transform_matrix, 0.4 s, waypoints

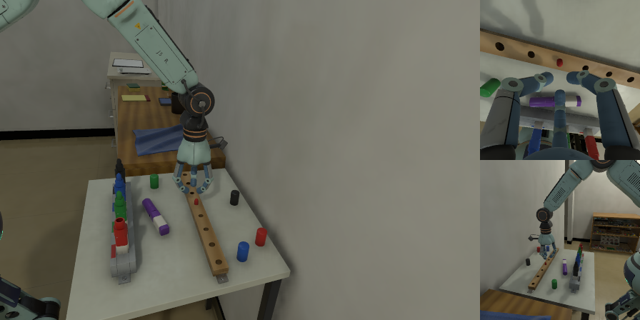R 527 29 84, 0 -1 -100, -25 -97 1, 24, tips 0 -20 146, 17 10 146, -18 10 146. Base. Camera 375 -611 519, 36 81 -46, 93 -35 11
matrix: 0.969 -0.249 0.004 0.527 -0.249 -0.969 -0.009 0.029 0.006 0.008 -1.000 0.084; gripper: 0.024; thumb: 0.000 -0.020 0.146; index: 0.017 0.010 0.146; middle: -0.018 0.010 0.146
base: 0.000 0.000 0.000

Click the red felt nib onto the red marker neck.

matrix: 0.970 -0.244 0.010 0.539 -0.244 -0.970 -0.005 0.033 0.011 0.002 -1.000 0.063; index: 0.017 0.009 0.147; middle: -0.018 0.011 0.146
